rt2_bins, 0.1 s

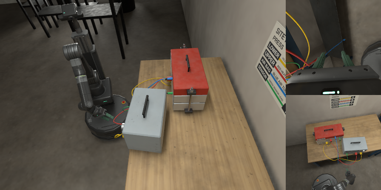R 475 112 726, 16 63 -76, -34 -69 -64, 54. Base. Camera 1297 327 1800, -68 6 -73, 20 98 -10

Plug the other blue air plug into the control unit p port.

0 130 137 110 137 143 120 139 128 128 128
